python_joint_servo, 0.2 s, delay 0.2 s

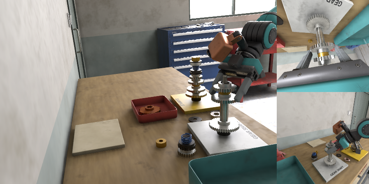R joints -49 -15 121 -1 25 2, 457 449 144, 50 55 -67, -74 67 0, 75. Camera 554 1173 402, 21 -93 -32, -98 -19 -8
arm.servo_j([-0.851, -0.258, 2.116, -0.021, 0.442, 0.030])
arm.gripper.move(0.075)

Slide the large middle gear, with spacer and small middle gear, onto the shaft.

arm.servo_j([-0.851, -0.241, 2.182, -0.026, 0.358, 0.035])
arm.gripper.move(0.064)
